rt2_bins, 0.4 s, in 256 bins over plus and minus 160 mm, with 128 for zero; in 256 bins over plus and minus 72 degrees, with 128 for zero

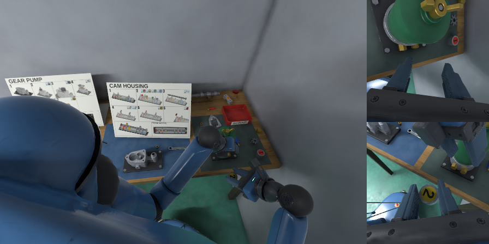R 387 -7 159, 25 65 -72, 96 -26 10, 36. L 493 46 141, 46 -32 -83, 28 -83 48, 55. Base. Camera 95 39 768, 54 32 -78, 51 -86 0

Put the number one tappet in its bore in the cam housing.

0 133 92 132 123 125 124 254 181 57 118 148 107 103 105 128 128 128
